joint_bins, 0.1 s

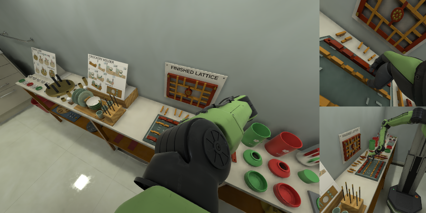R joints -56 58 99 -60 132, 122 -560 67, -1 -7 -100, 4 -100 7, 23, tips 15 28 124, 23 66 126, 6 66 126, -10 40 66. Torso joints 848. Base. Head -65 48. Camera 83 -72 822, 28 -61 -74, -91 -42 0

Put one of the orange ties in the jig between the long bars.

128 132 120 140 117 63 128 128 128 128 128 128 128 128 128 128 128 128 128 128 128 128 128 128
